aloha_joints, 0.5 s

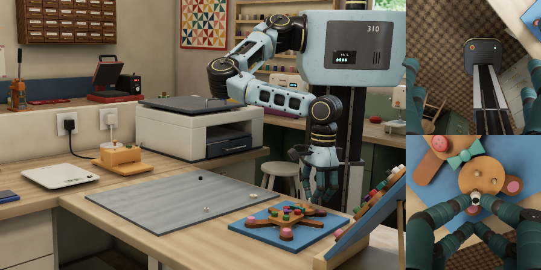R joints 55 42 -79 101 -118 83 40, 434 -156 63, 0 -1 -100, -95 -32 0, 7, tips 18 -9 131, 19 14 131, -19 6 130, -19 -5 131. L joints 110 39 -83 110 -69 103 -16, 396 113 400, 0 0 -100, 0 -100 0, 112, tips 19 66 131, 19 -66 131, -19 -66 131, -19 66 131. Torso joints 854. Base. Camera 1587 -415 455, -98 -3 -21, -3 100 2
[1.914, 0.686, -1.444, 1.915, -1.198, 1.795, -0.281, 1.00, 0.019, 0.066, 0.131, 0.019, -0.066, 0.131, -0.019, -0.066, 0.131, -0.019, 0.066, 0.131, 0.957, 0.731, -1.381, 1.770, -2.065, 1.440, 0.703, 0.06, 0.018, -0.009, 0.131, 0.019, 0.014, 0.131, -0.019, 0.006, 0.130, -0.019, -0.005, 0.131, 0.854, 0.000, 0.000, 0.000]

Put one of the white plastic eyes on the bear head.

[1.914, 0.686, -1.444, 1.915, -1.198, 1.795, -0.281, 1.00, 0.019, 0.066, 0.131, 0.019, -0.066, 0.131, -0.019, -0.066, 0.131, -0.019, 0.066, 0.131, 0.943, 0.724, -1.390, 1.747, -2.079, 1.418, 0.694, 0.00, 0.018, -0.002, 0.128, 0.019, 0.003, 0.126, -0.019, -0.003, 0.126, -0.019, 0.005, 0.126, 0.854, 0.000, 0.000, 0.000]
